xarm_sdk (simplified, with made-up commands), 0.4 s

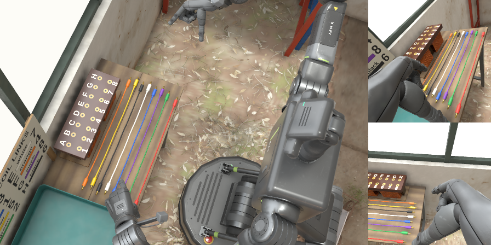R 457 -321 320, 7 55 -83, 97 -22 -6, 72, tips 15 -12 123, 15 106 124, 6 44 74, -10 40 67, -21 39 59. L 442 240 196, -5 -25 -97, -71 69 -14, 72, tips 15 12 123, 15 -105 124, 6 -44 75, -10 -40 66, -22 -39 60. Base. Camera 341 439 1509, 1 -35 -94, -94 -32 10
right.set_servo_cartesian([456.8, -321.4, 320.0, -175.7, -33.6, 74.9])
right.set_gripper_position(637)
right.move_thumb(15.1, -12.3, 123.0)
right.move_index(15.4, 105.5, 123.8)
right.move_middle(6.3, 43.8, 74.2)
right.move_ring(-10.0, 40.4, 66.5)
right.move_little(-21.3, 39.2, 59.4)
left.set_servo_cartesian([441.6, 239.9, 196.0, -171.6, -12.1, -135.6])
left.set_gripper_position(637)
left.move_thumb(15.1, 12.3, 123.0)
left.move_index(15.0, -105.4, 123.7)
left.move_middle(6.1, -43.9, 74.6)
left.move_ring(-9.8, -40.2, 66.3)
left.move_little(-21.6, -39.0, 59.9)
base.move(0.0, 0.0, 0.0)

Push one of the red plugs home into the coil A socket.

right.set_servo_cartesian([478.9, -281.9, 379.9, -96.5, -61.7, -11.1])
right.set_gripper_position(632)
right.move_thumb(14.9, -12.0, 123.1)
right.move_index(15.7, 105.6, 124.2)
right.move_middle(6.3, 43.7, 74.1)
right.move_ring(-10.1, 40.6, 66.5)
right.move_little(-21.1, 39.2, 59.3)
left.set_servo_cartesian([441.6, 239.8, 195.9, -171.6, -12.1, -135.6])
left.set_gripper_position(635)
left.move_thumb(15.0, 11.9, 123.1)
left.move_index(14.9, -105.7, 124.2)
left.move_middle(6.1, -43.9, 74.5)
left.move_ring(-9.8, -40.5, 66.8)
left.move_little(-21.5, -38.8, 60.4)
base.move(-0.1, -0.1, 0.0)
